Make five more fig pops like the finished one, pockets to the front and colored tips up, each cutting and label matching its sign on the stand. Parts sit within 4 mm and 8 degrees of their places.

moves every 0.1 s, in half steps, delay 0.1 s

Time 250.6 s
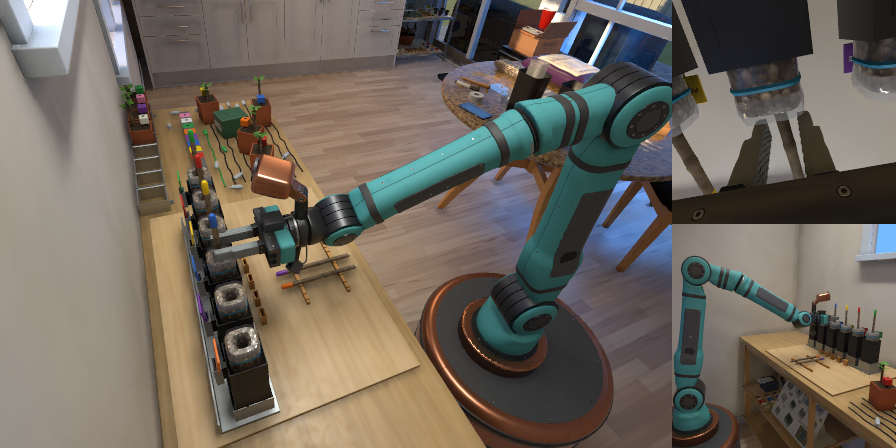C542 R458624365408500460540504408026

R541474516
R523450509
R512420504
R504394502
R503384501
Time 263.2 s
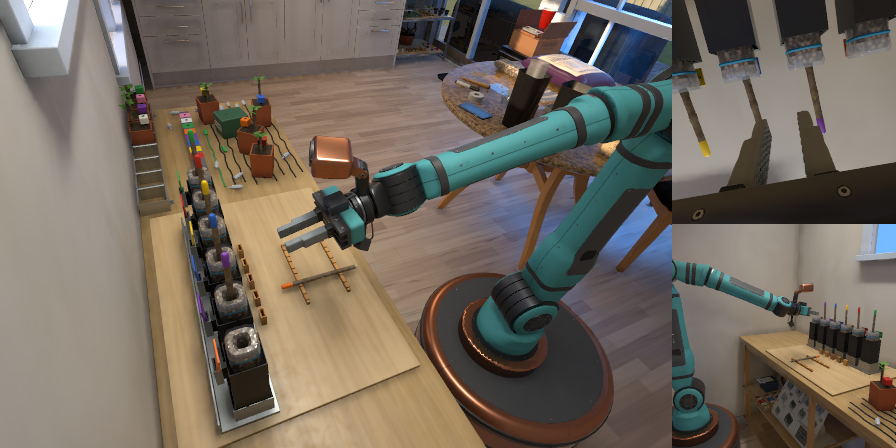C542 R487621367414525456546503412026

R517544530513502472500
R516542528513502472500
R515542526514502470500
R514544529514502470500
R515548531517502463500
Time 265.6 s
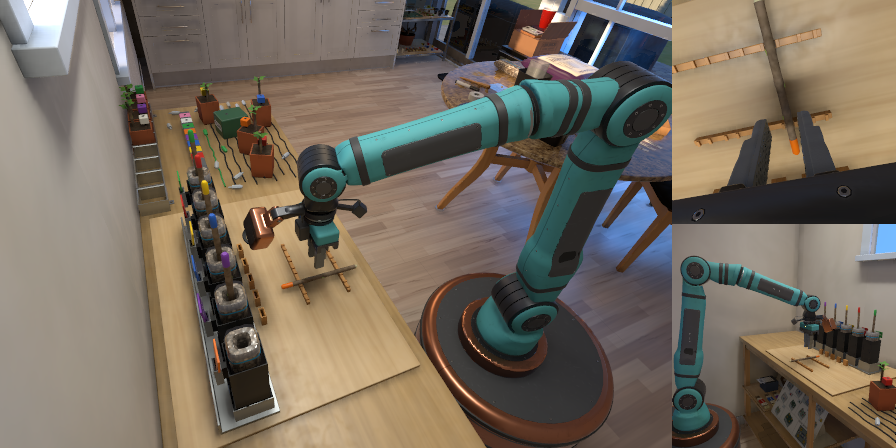C542 R501661393500600500541500409026

R502498499
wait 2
R503518501
R501542502
R501566502
R500576500
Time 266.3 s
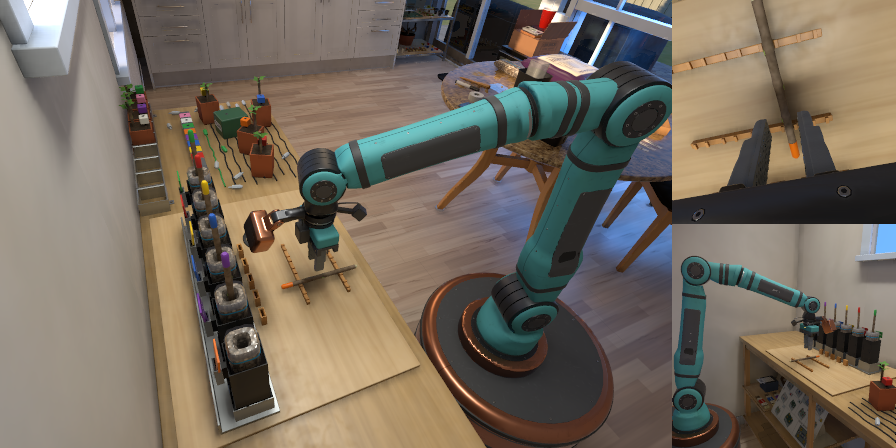C542 R501665393500600500541500409026

R503568501
R503556501
R503530501
hold
hold
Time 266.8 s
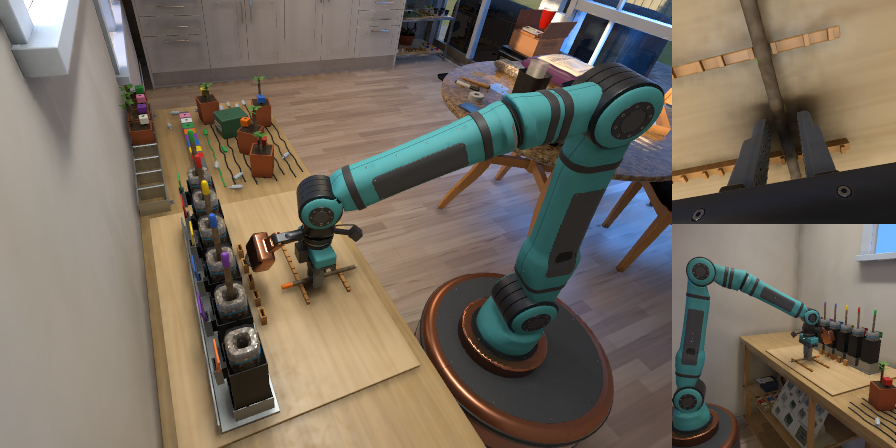C542 R501678393500600500541500409026

hold
R500498500500500500483
hold
hold
R503498501
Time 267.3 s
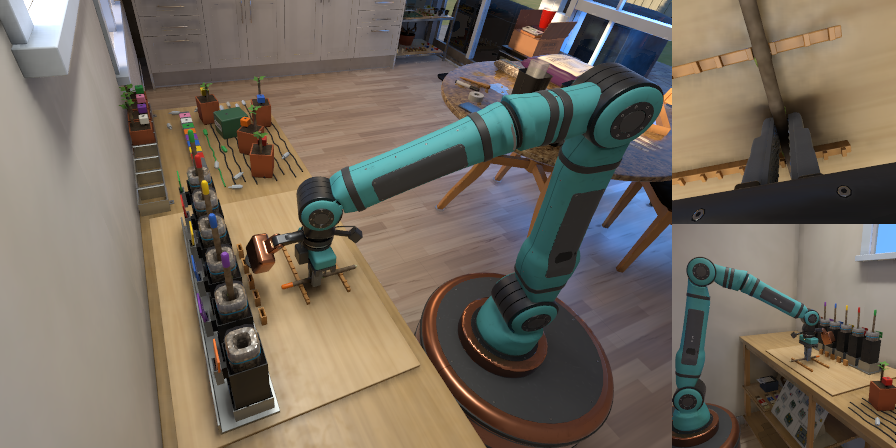C542 R501678393500600500541500409010

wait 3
R501474502
R500446500
R500406500
R503382501
R503364501
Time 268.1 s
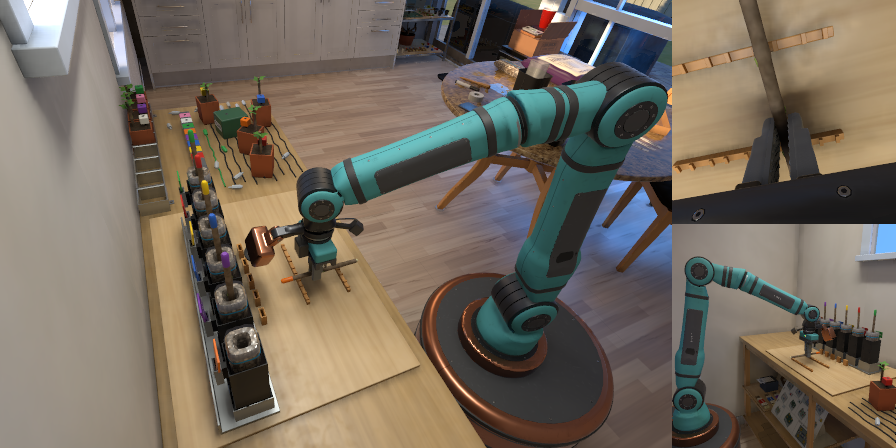C542 R501668393500600500541500409010

R503360501
R500364500
R499372498504502502500
R495390489513508508500
R488404474525514517500
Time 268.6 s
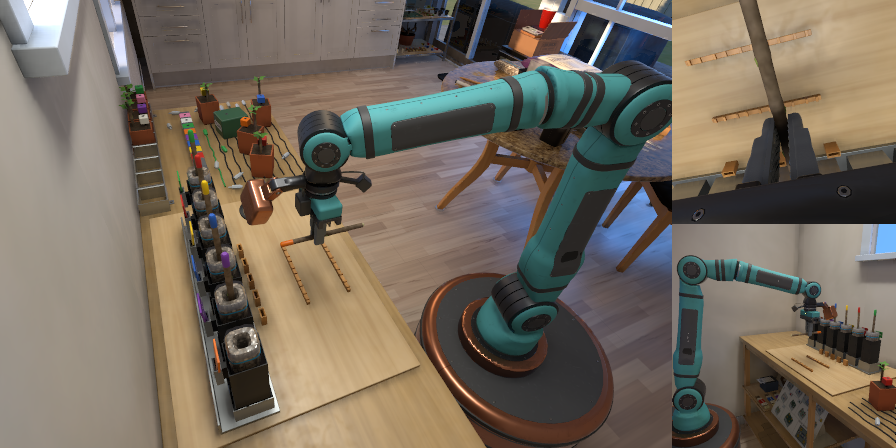C542 R501639393499600501540501408010

R476412456540524536500
R465410439549532554500
R458412425549534575500
R454414415541528588500
R452420407528518599500
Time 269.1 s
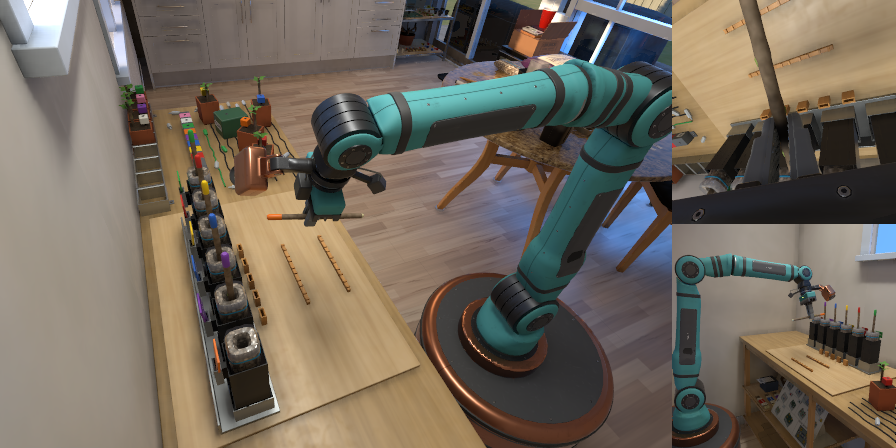C542 R494619381468589534513539409010

R450422401514506603500
R451426396500490603500
R452430390489476600500
R456438388478464588500
R460446387474454577500
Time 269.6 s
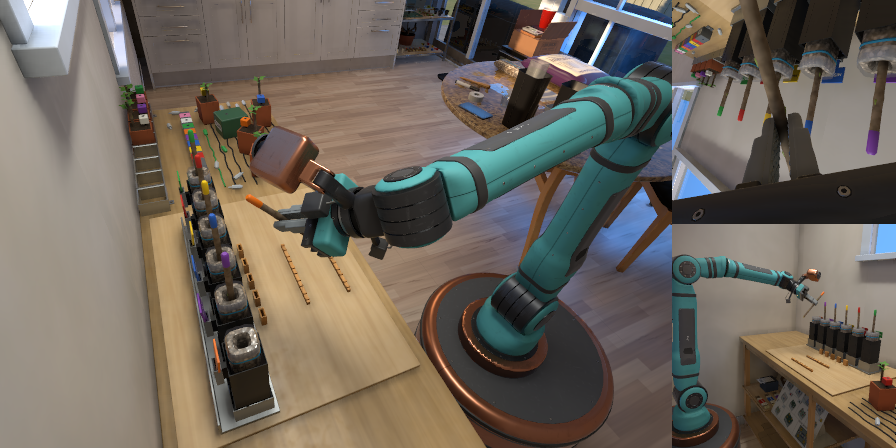C542 R483602359416541536481539410010

R465454391470448560500
R472464399471446547500
R474472405472446535500
R478482414476448522500
R482490421481450515500
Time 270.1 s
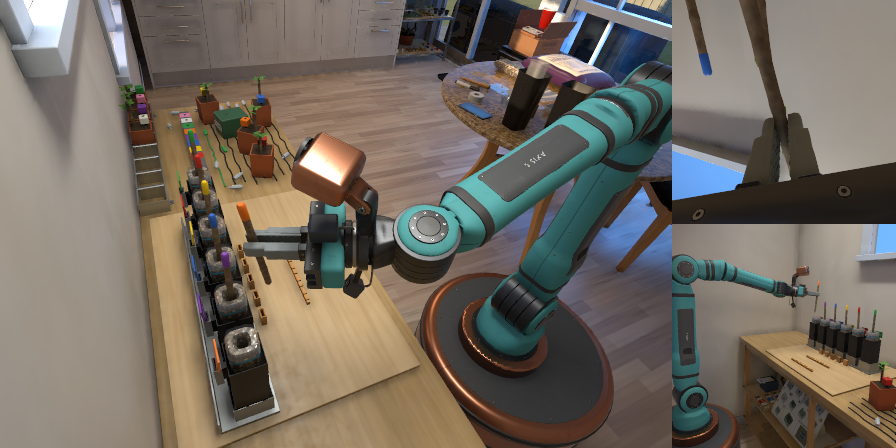C542 R476593335400506495506514401010

R486504435484456508500
R491518449488466503500
R493524467493478500500
R497516485497488499500
hold
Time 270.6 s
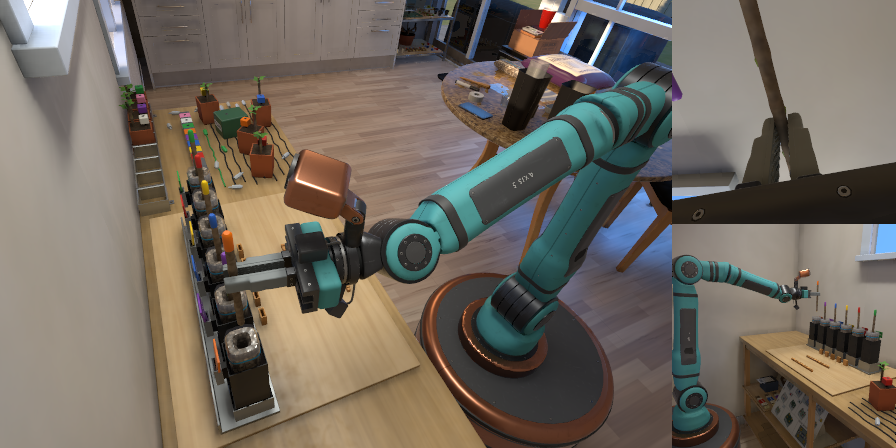C542 R473595322405500469531505405010

R502496503
hold
hold
R502514503
R502532503
